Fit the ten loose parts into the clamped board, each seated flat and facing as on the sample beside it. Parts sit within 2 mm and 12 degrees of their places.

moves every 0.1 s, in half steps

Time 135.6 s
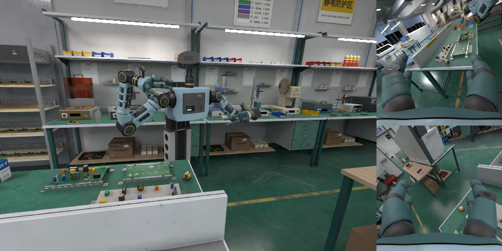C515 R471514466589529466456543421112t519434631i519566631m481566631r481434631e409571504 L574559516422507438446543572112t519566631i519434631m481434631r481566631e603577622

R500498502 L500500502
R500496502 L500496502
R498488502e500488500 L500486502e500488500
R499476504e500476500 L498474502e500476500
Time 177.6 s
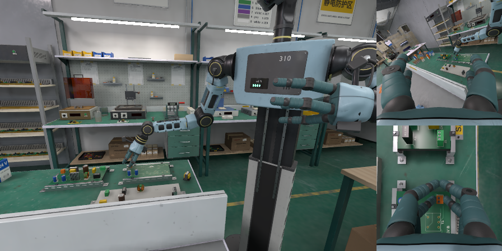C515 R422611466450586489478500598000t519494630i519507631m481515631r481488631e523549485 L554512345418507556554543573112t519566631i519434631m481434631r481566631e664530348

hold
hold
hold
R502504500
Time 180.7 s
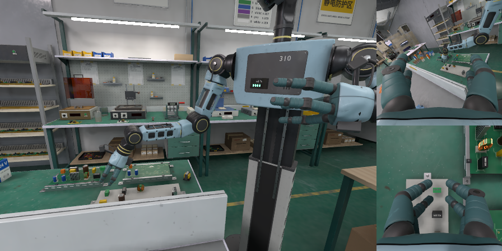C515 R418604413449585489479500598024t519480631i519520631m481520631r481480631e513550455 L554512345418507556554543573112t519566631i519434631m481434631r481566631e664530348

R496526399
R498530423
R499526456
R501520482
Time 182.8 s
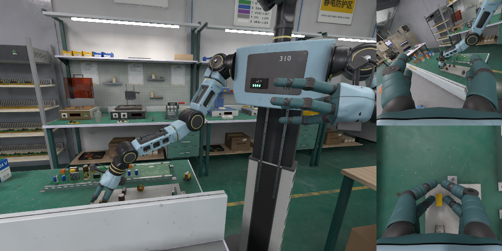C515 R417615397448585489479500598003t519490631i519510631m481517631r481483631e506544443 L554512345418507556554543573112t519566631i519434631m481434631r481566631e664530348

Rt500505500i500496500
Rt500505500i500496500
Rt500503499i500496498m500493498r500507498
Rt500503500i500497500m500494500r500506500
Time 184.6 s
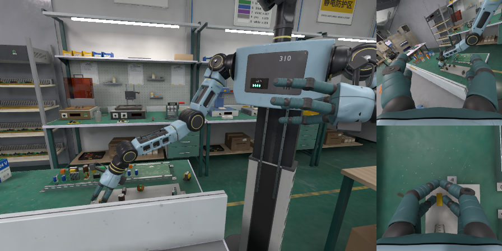C515 R417614397448585489479500598000t519495632i519507632m481512631r481488631e507544444 L554512345418507556554543573112t519566631i519434631m481434631r481566631e664530348

R508458513500494500500
R516452526500486500500
R528454546500472500500
R536460561500462500500
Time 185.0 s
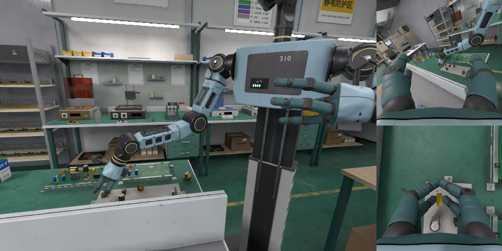C515 R419608399449585486475500597000t519494631i519506632m481512631r481488631e511548450 L554512345418507557554543573112t519566631i519434631m481434631r481566631e664530348

R542472572500456500500t500503498i500495497
R547482576500452500500e530516611
R549492579500450500500
R549496579500448500500
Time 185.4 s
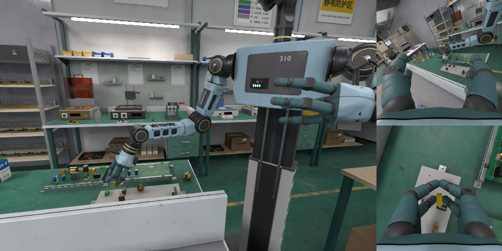C515 R427603412455585473448500585000t519494631i519507631m481512631r481488631e517552467 L554512345418507557554543573112t519566631i519434631m481434631r481566631e664530348

R551498579500448500500t500502499
R551498579500448500500i500496498
R552500581500448500500
R550500581500448500500
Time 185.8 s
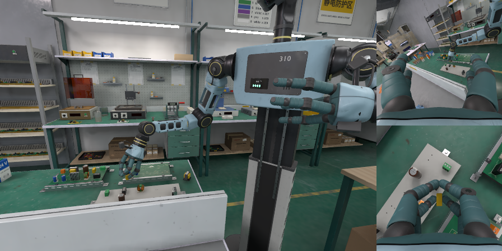C515 R436603425465585461425499566000t519494631i519507631m481512631r481488631e521549485 L554512345418507557554543573112t519566631i519434631m481434631r481566631e664530348

R550500581500450500500
R550498581500450500500
R550500581500450500500
R550500581500448498500
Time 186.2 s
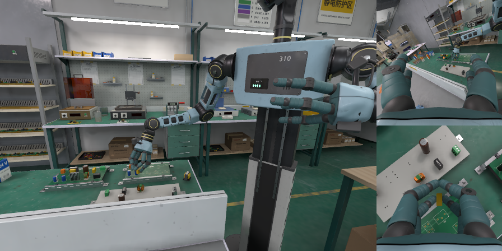C515 R443603437476585453411499545000t519494631i519507631m481512631r481488631e524543499 L554512345418507556554543573112t519566631i519434631m481434631r481566631e664530348

R550500581500450498500
R552500583500450498500
R552502583500450500500
R550504583500450500500t500502499
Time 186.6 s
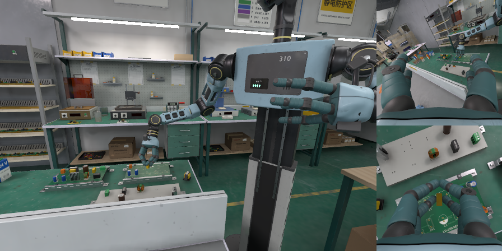C515 R453603452493585448401500513000t519494631i519507631m481512631r481488631e527537507 L554512345418507556554543573112t519566631i519434631m481434631r481566631e664530348

R547510579500452500500
R544516572500456500500
R538524559500464500500
R530528546500472498500
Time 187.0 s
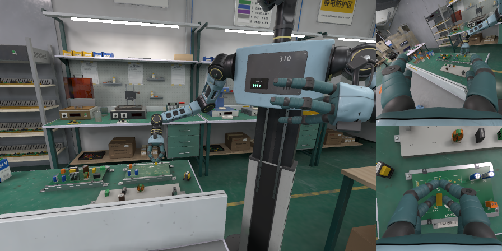C515 R460605463505585447401499489000t519494631i519507631m481512631r481488631e528534511 L554512345418507556554543573112t519566631i519434631m481434631r481566631e664530348

R519526527
R508518513502492500500
R503510504
Ri500497498
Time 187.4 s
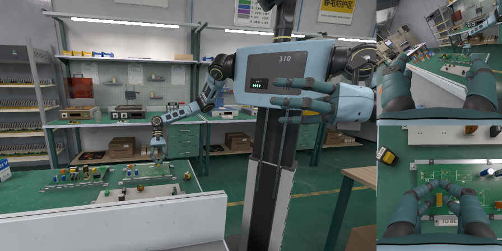C515 R463609468511585448402500480000t519494631i519507631m481512631r481488631e527534511 L554512345418507556554543573112t519566631i519434631m481434631r481566631e664530348

R502502502500500500500
hold
hold
hold
hold
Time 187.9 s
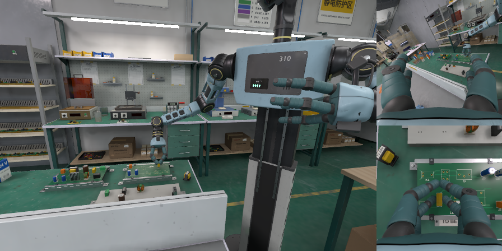C515 R463609468511585448402500479000t519494630i519507630m481512631r481488631e527534511 L554512345418507556554543573112t519566631i519434631m481434631r481566631e664530348

R502500502
R502502502
R502504502
R502506502
R500506502
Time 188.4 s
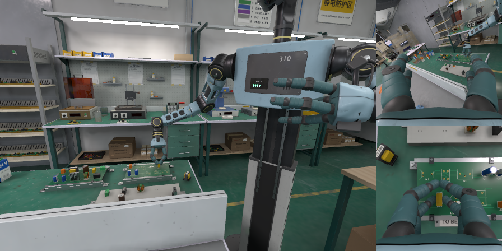C515 R463610468511585448402500480000t519494630i519507630m481512631r481488631e527534511 L554512345418507556554543573112t519566631i519434631m481434631r481566631e664530348

hold
hold
hold
R502504500
R502506500t500501499
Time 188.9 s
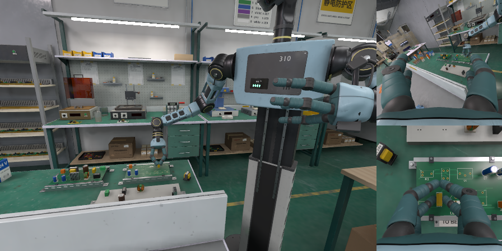C515 R463611468511585448402500479000t519494630i519507630m481512631r481488631e526534511 L554512345418507556554543573112t519566631i519434631m481434631r481566631e664530348

Rt500497500i500501500m500497499r500503499
R502502502t500490500i500509500m500502499r500498499
Rt500485501i500515501m500505500r500495500
Rt500488501i500513501m500506500r500494500
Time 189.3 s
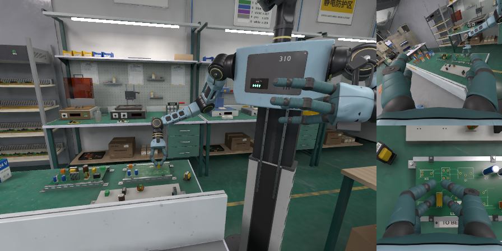C515 R463612468511585448402500480011t519486631i519513630m481514631r481486631e526534510 L554512345418507556554543573112t519566631i519434631m481434631r481566631e664530348

Ri500508501
Rt500499500i500502500r500498500
Rt500501500m500501500
Ri500499500
R502492500
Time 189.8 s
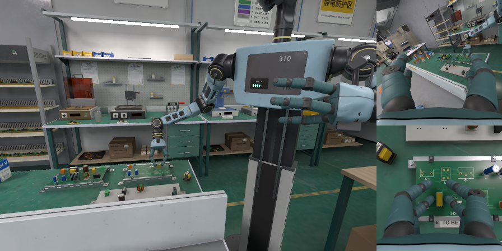C515 R463612468511585448402500480024t519480631i519520631m481518631r481482631e526534510 L554512345418507556554543573112t519566631i519434631m481434631r481566631e664530348

R502484500t500501500i500499500
R502472500
R500464498t500501500i500499500
R494462485t500501500
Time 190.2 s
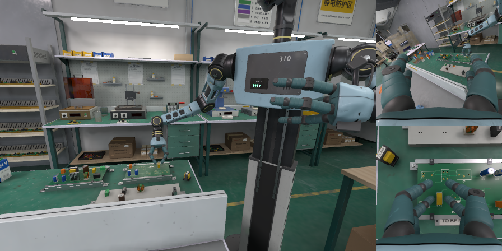C515 R463609468511585448402500480022t519481631i519519631m481518631r481482631e527533512 L554512345418507556554543573112t519566631i519434631m481434631r481566631e664530348

R482466464t500497500i500502500m500503500r500496500
R468474438t500497500
R456482416502500500500r500497500
R447490399
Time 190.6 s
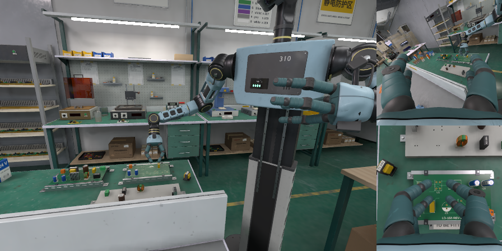C515 R459603459511585449402500479026t519479631i519521631m481521631r481479631e522534510 L554512345418507556554543573112t519566631i519434631m481434631r481566631e664530348

R444496392i500501500
R441496388
R443498388500500502500
R441500388
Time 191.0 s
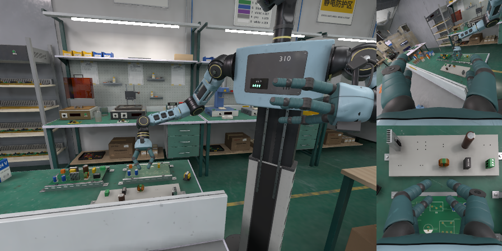C515 R449603440511586450402501479027t519478631i519521631m481521631r481479631e510537499 L554512345418507556554543573112t519566631i519434631m481434631r481566631e664530348

R444504390502500502500
R445512395
R450518403
R459526420
